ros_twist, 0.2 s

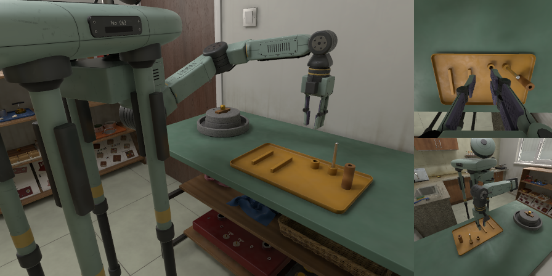R 524 -462 163, -1 0 -100, -31 -95 0, 30. Base. Camera -388 -573 474, 80 45 -39, 48 -88 -4

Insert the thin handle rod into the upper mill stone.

twist: {linear: {x: -0.100, y: -0.210, z: 0.001}, angular: {x: 0.00, y: 0.00, z: 0.00}}
gripper: {position: 0.030}
cmd_vel: {linear: {x: 0.000, y: 0.000}, angular: {z: 0.00}}
